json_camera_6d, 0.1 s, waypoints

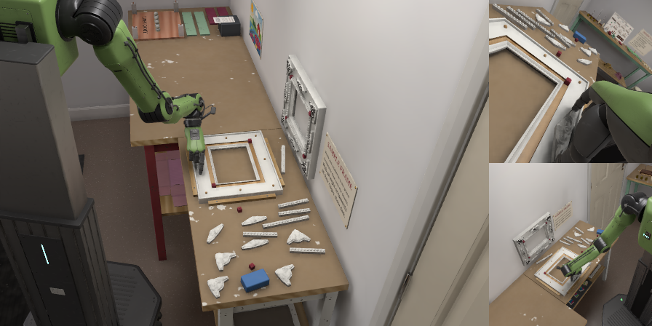R -169 -2 1759, -6 77 64, 19 64 -75, 60, tips 15 -4 125, 15 97 125, 6 45 62, -10 43 56. Base. Camera 1171, 3 -77 -64
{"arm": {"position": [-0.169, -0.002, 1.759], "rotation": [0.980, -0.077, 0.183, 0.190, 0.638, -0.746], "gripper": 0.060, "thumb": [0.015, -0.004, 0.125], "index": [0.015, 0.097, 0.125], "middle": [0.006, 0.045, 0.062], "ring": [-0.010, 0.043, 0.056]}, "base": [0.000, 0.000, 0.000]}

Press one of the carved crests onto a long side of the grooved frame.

{"arm": {"position": [-0.169, -0.002, 1.759], "rotation": [0.981, -0.079, 0.178, 0.187, 0.635, -0.749], "gripper": 0.063, "thumb": [0.015, -0.007, 0.124], "index": [0.015, 0.100, 0.125], "middle": [0.006, 0.044, 0.063], "ring": [-0.010, 0.043, 0.055]}, "base": [0.000, 0.000, 0.000]}
